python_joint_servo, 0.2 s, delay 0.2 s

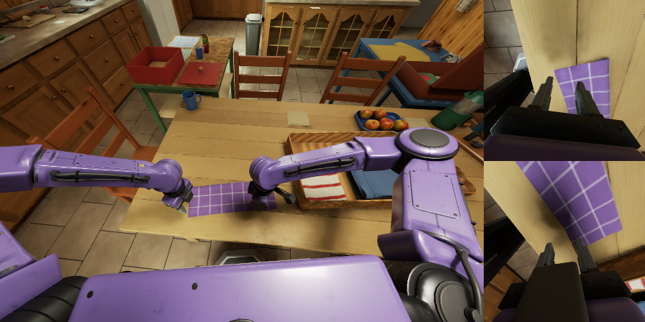R joints 94 39 70 128 -71 -89 48, 332 -86 96, -4 0 -100, 92 -38 -3, 44. L joints 123 47 35 132 -72 -64 -22, 349 196 81, -4 0 -100, 92 -38 -4, 44. Torso joints 739. Base. Camera 122 -4 684, 57 -4 -82, -6 -100 0
right.servo_j([1.635, 0.677, 1.219, 2.242, -1.235, -1.547, 0.843])
right.gripper.move(0.044)
left.servo_j([2.146, 0.823, 0.607, 2.304, -1.261, -1.116, -0.381])
left.gripper.move(0.044)
torso.move(0.739)
base.move(0.000, 0.000, 0.000)

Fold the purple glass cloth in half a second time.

right.servo_j([1.654, 0.434, 1.240, 2.118, -1.194, -1.515, 1.267])
left.servo_j([2.092, 0.839, 0.689, 2.214, -1.194, -1.178, -0.774])
torso.move(0.740)
